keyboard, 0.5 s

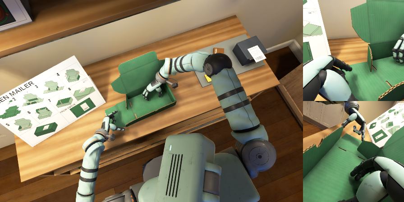R -18 989 364, 5 94 -33, -97 -4 -24, 53, tips 13 6 104, 18 72 105, 4 72 105. L -187 972 237, 64 71 29, 42 0 -91, 61, tips 12 11 103, 13 -89 104, 5 -36 62. Base. Camera 1826, -3 94 33, 100 3 0

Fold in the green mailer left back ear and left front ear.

R> z6 L> d33 r1 w13
